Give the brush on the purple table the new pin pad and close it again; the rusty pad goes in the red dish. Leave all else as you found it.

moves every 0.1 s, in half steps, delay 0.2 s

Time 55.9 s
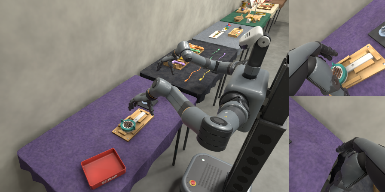C536 R545669563500600500416500554096t517487622i529606624m506607625r482607621e641667574 L503673456500600500584500446096t517513622i529394623m506393625r482393621e558615358

hold
R500496500 L500496500
R500488500e500488500 L500488500e500488500
R500476500e500476500 L500476500e500474500
R500464500e500464500 L500464500e500464500
R502456500e498458500 L502456500e500462500
R502450500e498456500 L500450500e500460498
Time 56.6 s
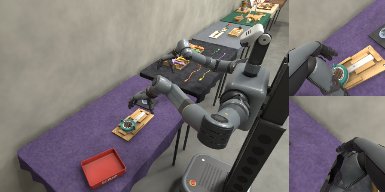C536 R545664563500600500416500554096t517487622i529606624m506607625r482607621e641662574 L503668456500600500584500446096t517513622i529394623m506393625r482393621e558611358

R500452500e498456500 L500452500e500458500
R500454498e498456500 L500454500e502456500
R500460500e500460500 L500462500e500458500
R500462500e500460500 L500462500e500460500
R500460500e500460500 L500458500e500460500
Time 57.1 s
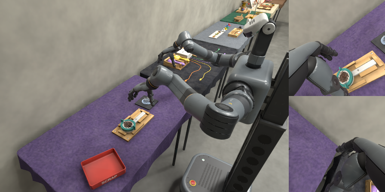C536 R545652563500600500416500554096t517487622i529606624m506607625r482607621e640653574 L503656456500600500584500446096t517513622i529394623m506393625r482393621e558601358

R500458500e500458500 L500458500e500460500
R500460500e500460500 L502460500e500460500
R500462500e500462500 L502462500e500460500
R500462500e500462500 L500462500e500460500
R500462500e500460500 L500460500e500460500
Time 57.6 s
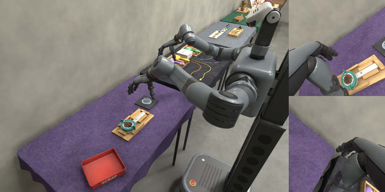C536 R545640563500600500416500554096t517487622i529606624m506607625r482607621e640639574 L503644456500600500584500446096t517513622i529394623m506393625r482393621e558588358

R500460500e500460500 L500460500e500460500
R500460500e500460500 L500460500e500460500
R500462500e502460500 L500462500e500460500
R500462500e502460500 L500462500e500460500
R502466500e504464498 L500466500e500460500
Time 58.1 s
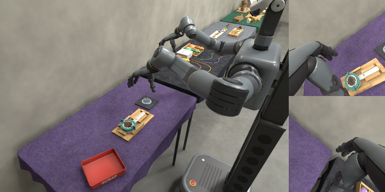C536 R545631563500600500416500554096t517487622i529606624m506607625r482607621e640631574 L503634456500600500584500446096t517513622i529394623m506393625r482393621e558579358

R502476500e504470498 L500476500e500464500
R500488500e504484500 L500488500e500480500
hold
R500500500 L500500500
hold
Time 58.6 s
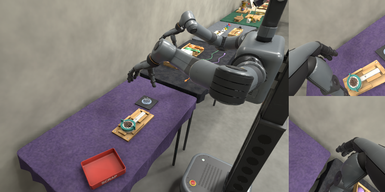C536 R545624563500600500416500554096t517487622i529606624m506607625r482607621e641622574 L503628456500600500584500446096t517513622i529394623m506393625r482393621e558570358

R500498500
hold
L498498498
L490496490498500502500
L477490477496498502500
L465486461494498504500
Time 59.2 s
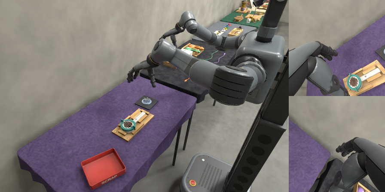C536 R545624563500600500416500554096t517487622i529606624m506607625r482607621e641622574 L503628455500600499584500446096t517513622i529394623m506393625r482393621e558570358

L454482447492500506500
L446480434490500504500e509530482
L444480422488500502500e509540480
L445482414488504500500e509542482
L449492408488508496500e506550484
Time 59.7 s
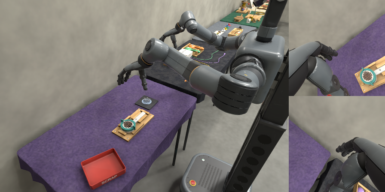C536 R545624563499600500416500554096t517487622i529606623m506607625r482607621e641622574 L489623439497600491585498447096t517513622i529394623m506393625r482393621e561577354

L455502411488512492500e500554490
L463514415490518486500e494560496
L470528427494528484500e488570502
L478542445499538482500e482578511
L485556466503548482500e475578521
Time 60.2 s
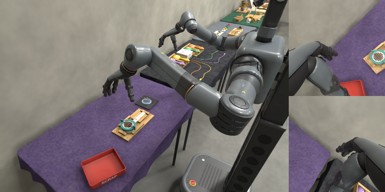C536 R545624563499600500416500554096t517487622i529606624m506607625r482607621e641622574 L479624417503599483577487438096t517513622i529394623m506393625r482393621e562589351

L490566488504556484500e469572531
L494574506506562486500e463574543
L497580526506568488500e458568553
L501584544508572492500e458562561
L502582558510574496500e460558567
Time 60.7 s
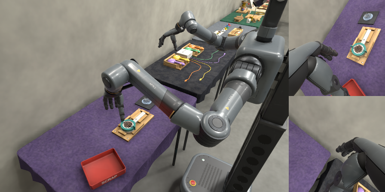C536 R545624563500600500416500554096t517487622i529606623m506607625r482607621e641622574 L476642413511598484534481408096t517513622i529394623m506393625r482393621e554610358

L508576568510574498500e460548571
L512568576510574498500e464538571
L514558578512570500500e466530571
L516548577514566500500e472524569
L518538573512560502500e476518563
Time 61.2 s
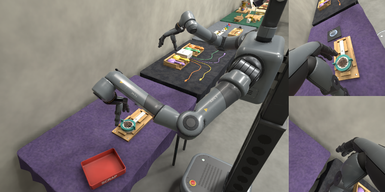C536 R545624563500600500416500554096t517487622i529606624m506607625r482607621e641622574 L478664433504599489459491409096t517513622i529394623m506393625r482393621e541626381

L518528567512552502500
L516520557510544500500
L513514546508536500500
L511510534506526500500
L507506520504514500500
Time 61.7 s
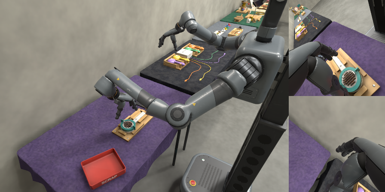C536 R545624563500600500416500554096t517487622i529606624m506607625r482607621e641622574 L482672450500600498422499437096t517513622i529394623m506393625r482393621e536629395

L502502508502506500500
hold
hold
hold
hold
Lr501513502
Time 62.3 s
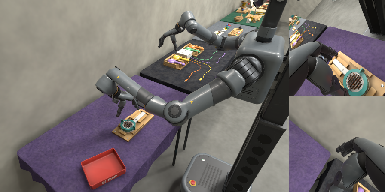C536 R545624563500600500416500554096t517487622i529606623m506607625r482607621e641622574 L483673453500600500418500443096t517513622i529394623m506393625r482393621e535629398

Lr504545493
Lr505561469
Lr503549451
Lr501523454
hold
Lr500501491
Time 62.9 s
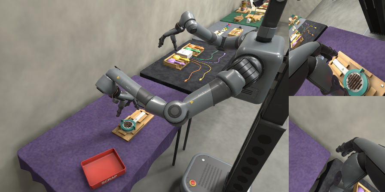C536 R545624563500600500416500554096t517487622i529606624m506607625r482607621e641622574 L483673453500600500418500443096t517513622i529394623m506393625r487455593e535629398

Lt500499500i500501500m500501500r500500497
L500510498t500495501i500504501m500505500
L498526498t500495502i500504501e500494494
L498542498t500494502i500504501m500501500e500496496
L496550498500500502500t500499501i500501501m500501500e502504502
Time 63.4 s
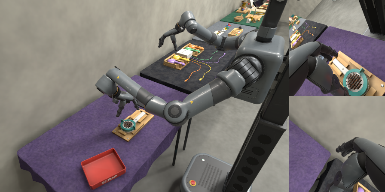C536 R545624563500600500416500554096t517487622i529606624m506607625r482607621e641622574 L483674453500600500418500443096t517511622i529397624m506396625r487460567e535629397

L498554498m500501500
L500554500t500501500
L500554500
L500550500
L500540500
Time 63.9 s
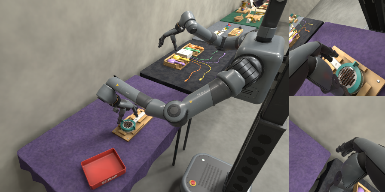C536 R545624563500600500416500554096t517487622i529606624m506607625r482607621e641622574 L482687452500600500418500443094t517508623i529398625m506398625r487460567e536631399

L500530500
L500518500
hold
hold
Lm500501500
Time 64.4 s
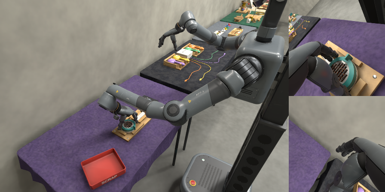C536 R545624563500600500416500554096t517487622i529606624m506607625r482607621e641622574 L482697452500600500418500443093t517508623i529398625m506398625r487460567e536633403

Lt500497500i500504500m500505500
hold
Lt500495500i500504500m500505500
Lt500496500i500503500m500505500
Lt500495500i500504500m500505500
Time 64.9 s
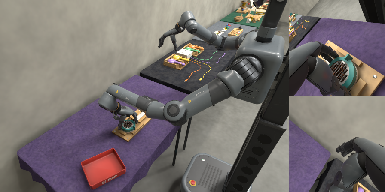C536 R545624563500600500416500554096t517487622i529606624m506607625r482607621e641622574 L482697452500600500418500443083t517503624i528403625m506403624r487460567e537633402

Lt500495500i500499500m500499500
Lt500487501i500505501m500506500r500500499
L500502500t501472500i499513501m500514499r500500497
L500504500502498500500t502461497i498521501m500522498
L500506500500492500500r500500497
L500508500500486500500t503460496i499520501m500522498r500500497
L500508500500476500500r500500497
L500510500500462500500t506460496r500500497
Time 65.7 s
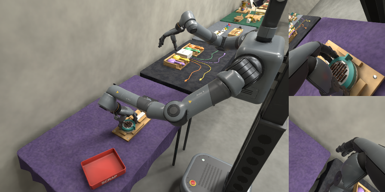C536 R545624563499600500416500554096t517487622i529606624m506607625r482607621e641622574 L482697452500600500420500440078t515499624i528405625m506405624r487460563e537634401

L500510500500446500500
L498508500500430500500t509460496r500500497
L500510500500416500500
L500510498500408500500
L502508496500404498500r500499499
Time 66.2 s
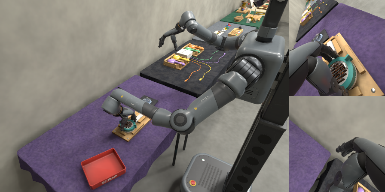C536 R545624563499600500416500554096t517487622i529606624m506607625r482607621e641622574 L483698452499600500455500411078t516499624i528405625m506405624r487460559e546639389

L502508496500404498500
L504510498500404500500
L504510498500404500500r500499499e574544492
L504510500500406500500e573554520
L504510500500406500500e569558542
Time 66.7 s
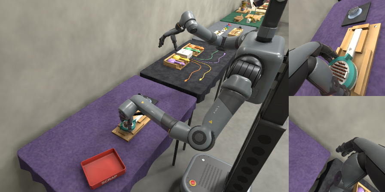C536 R545624563500600500416500554096t517487622i529606624m506607625r482607621e641622574 L483698452500600500532500405078t518499624i528405625m506405624r487459558e561646378

L504510500500406498500
L502510500500404498500
L502510500498404500500
L502510500498404500500
L502510502498404498500
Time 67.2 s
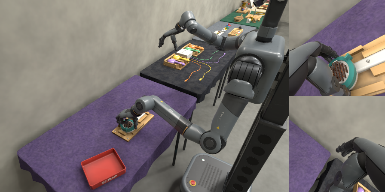C536 R545624563500600500416500554096t517487622i529606624m506607625r482607621e641622574 L483697453500600500596500473078t518499624i528405625m506405624r487458557e579662395

L502510502498408498500e482504569
L502510502498418498500e463492541
L500510502500430498500e461490535
L500510500500446498500t502460495r500499500e473492535
L500510500498462498500e479492525
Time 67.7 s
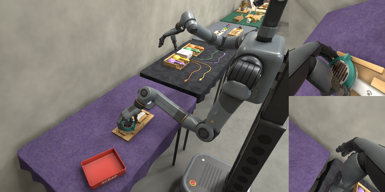C536 R545624563499600500416500554096t517487622i529606624m506607625r482607621e641622574 L483697453500600500589500546078t518499624i528405625m506405624r487458557e576663410

L500510500498480498500e488494512
L502510500500492498500e496498502
hold
hold
L500506500t503470499i499515501m500517499
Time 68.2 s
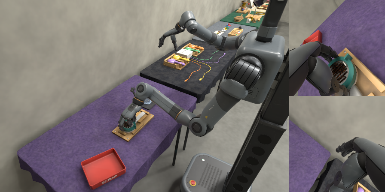C536 R545624563499600500416500554096t517487622i529606624m506607625r482607621e641622574 L483697453500600500571500571078t517499624i528405625m506405624r486457557e571662416

L500502500t501490501i500505501m500506500
L500500500t500501500i500499500m500499500
L500496500t500501500i500498500
L500486500t500501500i500498500m500498500
L500474500500502500500t500501500i500498500m500498500
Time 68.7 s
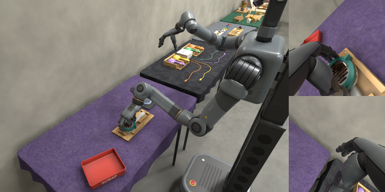C536 R545624563500600500416500554096t517487622i529606623m506607625r482607621e641622574 L483697453501600500571500571082t516502624i528403625m506403624r486457557e571662416

L500468500500510500500t500505500i500497500m500495500r500501501
L500470498500524500500t500506500i500496500r500501505
L500480498500544500500i500498500r500503507
L500488498500564500500r500502507
L500494498500584500500r500501505
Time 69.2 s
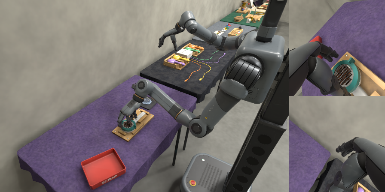C536 R545624563500600500416500554096t517487622i529606624m506607625r482607621e641622574 L483690453501600499583500556093t516508623i529398625m506398624r487459561e571662411

L500496498502596500500e509486402
L500498498502602500500r500500502
L500500500502604502500
L498500500502604502500
L498498500502604500500
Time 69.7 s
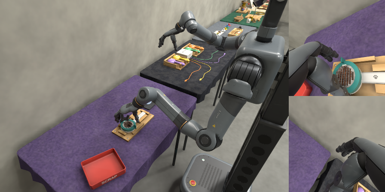C536 R545624563500600500416500554096t517487622i529606624m506607625r482607621e641622574 L483689453501600499598499481093t516508623i529399625m506398624r487460566e573659392

L498498498502604500500
L498498498502602500500
L498498498502602498500e434444494
L498498498500602498500
L498498500502604500500
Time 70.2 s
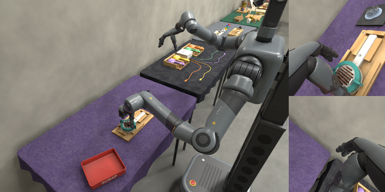C536 R545624563499600500416500554096t517487622i529606623m506607625r482607621e641622574 L483690452500600499530499405093t516508623i529399625m506398624r487460567e558640375

L498498500502604500500
L498498500500604498500
L500498500500602498500
L500500502500590498500
L500504502498576500500
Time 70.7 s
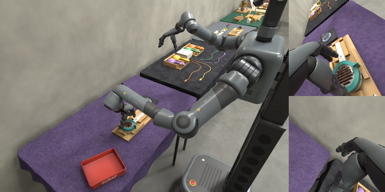C536 R545624563500600500416500554096t517487622i529606624m506607625r482607621e641622574 L483689452499600500445500416093t516508623i529399625m506398624r487460567e543633386

L500516500498554500500
L500526498498532500500
L500532500500514500500
L500528500500504500500
L502518500
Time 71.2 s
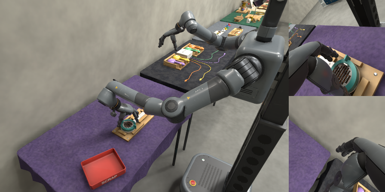C536 R545624563500600500416500554096t517487622i529606624m506607625r482607621e641622574 L482695452500600501410500456093t516508623i529399625m506398624r487460567e534629404

L500504500
hold
hold
Lt500497500i500502499m500504500
Lt500494500i500504499m500506500
hold
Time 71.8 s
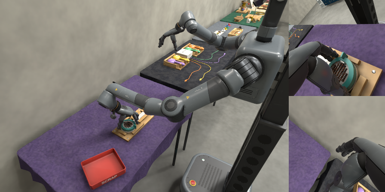C536 R545624563500600500416500554096t517487622i529606624m506607625r482607621e641622574 L482697452500600501410500456092t516507623i528400625m506399624r487460567e534630405

Lt500495500i500505500m500506500
Lt500495500i499507500m500501500
Lt500499500
Lt500491501i500504501m500505500
Lt501476501i499511502m500512500r500500498
L500502500t502461498i499518502m500519499r500500497
L500504500t503458496i498521500m500520498
L500506500500494500500m500520498r500500497
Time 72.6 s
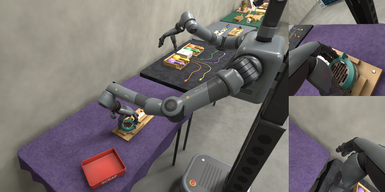C536 R545624563500600500416500554096t517487622i529606624m506607625r482607621e641622574 L482697452500600501410500456079t516500624i528405625m506405624r487460566e534630405

L502508500500486500500r500500497
L502510500500474500500r500500497
L502510500500464500500r500500497
L502510500500448500500
L502510500500434498500r500499497
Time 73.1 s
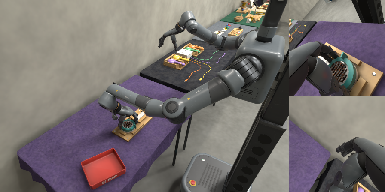C536 R545624563499600500416500554096t517487622i529606624m506607625r482607621e641622574 L483697452499600501415500447077t516500624i528406625m506405624r487460561e535631403

L502510500500420498500
L502510500500410500500
L502508500500406500500r500499499
L502508500500404498500
L502510500500404498500
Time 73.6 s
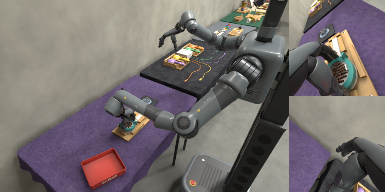C536 R545624563499600500416500554096t517487622i529606624m506607625r482607621e641622574 L483697452499600500473499404078t515500624i528406625m506405624r487459558e549638383

L502510500500406500500t505459495r500499499
L502508500500406500500e566544490
L502510502500406500500e570558516
L502510502500404500500e567564540
L502508500500404500500e560562560
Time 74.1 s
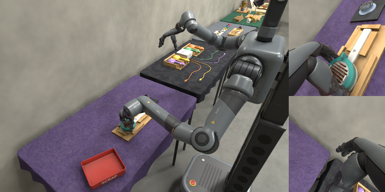C536 R545624563500600500416500554096t517487622i529606624m506607625r482607621e641622574 L483697453500600499557499418078t516499624i528406624m506405624r486457556e566648377

L502510500500404498500
L502510502500404498500
L502510502498406498500
L502510502498408498500
L502510502498416500500
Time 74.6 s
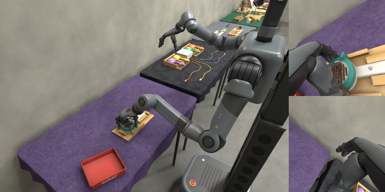C536 R545624563500600500416500554096t517487622i529606624m506607625r482607621e641622574 L483697453500600500599500484078t516499624i528406624m506405624r486457556e576660392

L502510500498428500500
L502510500500446498500e487500548
L502510500500462498500e481496523
L504510500498480498500e488496510
Le496498502
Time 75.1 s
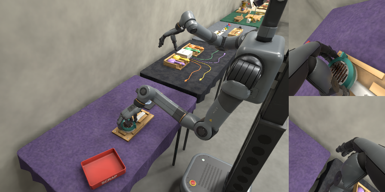C536 R545624563499600500416500554096t517487622i529606624m506607625r482607621e641622574 L483697454499600500584500555078t516499624i528405624m506405624r486457556e574663413

hold
L502510500
Lt504470499i499516501m500516500
L502506500t501490501i500505501m500506501
L500504500t500501500i500499500m500499500
L498500500t500501500i500499500m500499500
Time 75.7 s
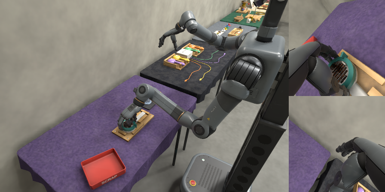C536 R545624563499600500416500554096t517487622i529606624m506607625r482607621e641622574 L483697454500600499581501559078t516499624i528405624m506404624r486457556e574663413

L498496500t500501500i500498500m500498500
L500484500t500501500i500498500m500498500
L500474500t500505500i500495500m500495500r500501502
L500470498500510500500t501506500m500495500r500501505
L500472498500524500500m500498500r500502506
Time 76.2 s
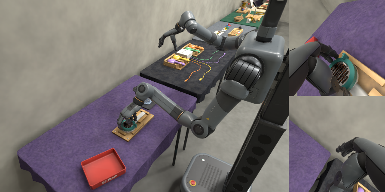C536 R545624563500600500416500554096t517487622i529606623m506607625r482607621e641622574 L483694454500600499581500559084t516503623i528402624m506401624r486457556e573662414

L500478498500544500500r500502506
L500486498500564500500r500501505
L500494498500582500500r500500504e509492418
L500498498502594500500
L500498498502600500500
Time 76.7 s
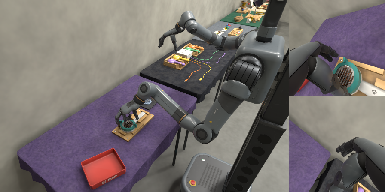C536 R545624563500600500416500554096t517487622i529606624m506607625r482607621e641622574 L483689453500600499599500515094t517508623i529398624m506398624r487460565e574662401

L500498498502602500500
L500500498502602500500
L500500498502602500500
L498498498502600500500
L498498498500600500500
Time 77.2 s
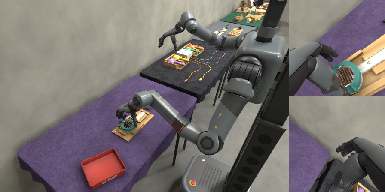C536 R545624563499600500416500554096t517487622i529606624m506607625r482607621e641622574 L483689453500600499569499427094t517508623i529398624m506398624r487460566e567650379

L498498498500602500500e432452506
L498498498502602498500
L498498500502602498500
L498498500502600498500
L500500500500590498500
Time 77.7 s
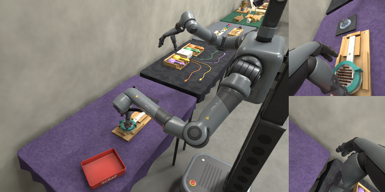C536 R545624563500600500416500554096t517487622i529606624m506607625r482607621e641622574 L483689452499600499490499401094t517508623i529398624m506398624r487460566e553639379

L500506500500574500500
L500518500500552500500
L500528500498532500500
L500530498498516500500
L500528500
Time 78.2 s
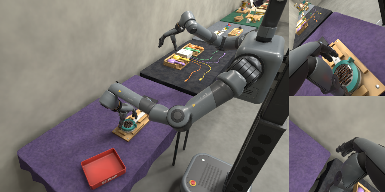C536 R545624563500600500416500554096t517487622i529606624m506607625r482607621e641622574 L482692452499600501429500429094t517508623i529398624m506398624r487460566e539633394

L500518500
hold
hold
L502500500t500496500i500504500m500503500
L500502500t500494500i499506500m500506500
L500502500i499506500
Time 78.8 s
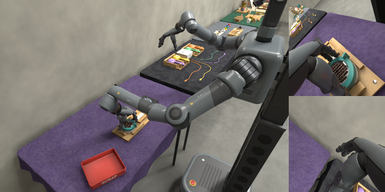C536 R545624563500600500416500554096t517487622i529606624m506607625r482607621e641622574 L482696452499600500426500433094t517508623i529398624m506398624r487460566e538633398

Lt500496500i499506500m500506500
Lt500495500i500501500m500500501
Lt500496501i500503501m500502501
Lt500491501i500505501m500504500r500500498
Lt500487501i499509501m500508499r500500497
L500502500t500486501m500508500
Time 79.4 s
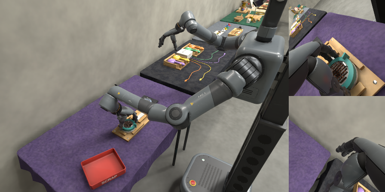C536 R545624563500600500416500554096t517487622i529606623m506607625r482607621e641622574 L483697452499600500426500432082t517502624i528404624m506403625r487460566e538634398

Lr500500497
L500502500500494500500r500500497
L500504500500486500500
L500504500500474500500r500500497
L500504498500462500500
L500504498500448500500
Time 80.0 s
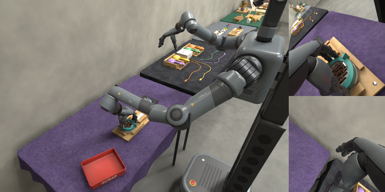C536 R545624563500600500416500554096t517487622i529606623m506607625r482607621e641622574 L483697452499600500430500429080t516501624i528405625m506404625r487460561e539634397

L500504498500434500500t501486501r500499498
L500504498500422500500
L502504498500414500500
L502504498500412500500t502486501r500499499
L500504500502412500500
